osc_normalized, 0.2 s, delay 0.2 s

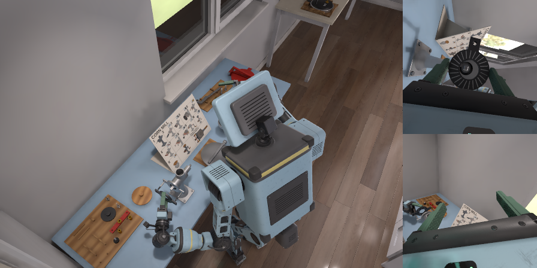R 391 22 553, 46 89 -7, 82 -39 41, 110. L 242 470 174, 84 -54 -1, 1 -1 100, 86. Base. Camera -404 634 1561, 52 -32 -80, -54 -84 -1

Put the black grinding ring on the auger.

[0.000, 0.000, 0.000, 0.000, 0.000, 0.000, -1.00, 0.013, -0.027, 0.000, 0.000, 0.000, 0.000, -0.37, 0.000, 0.000, 0.000]
